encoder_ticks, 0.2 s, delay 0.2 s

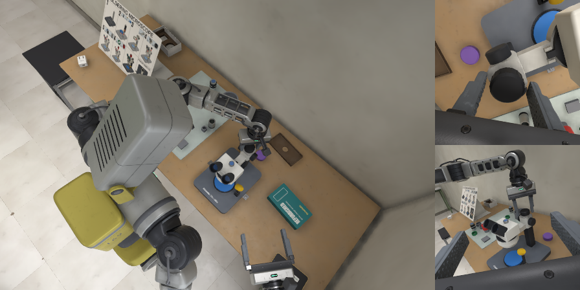R joints 122 140 -113 122 -29 73 -77, 253 -348 360, 55 83 -7, 83 -56 -1, 110. L joints 86 -7 -90 57 -94 89 -59, 489 -82 213, 0 1 -100, -84 55 0, 54. Torso joints 454. Base. Camera 45 -296 1170, 33 28 -90, 75 -65 7
3433,3645,759,3436,1719,2878,1174,110,3031,1968,1029,2693,981,3059,1372,54,454,0,0,2048

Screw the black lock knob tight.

3434,3646,757,3435,1718,2878,1173,110,3010,1967,1062,2689,947,3079,1943,54,455,0,0,2048
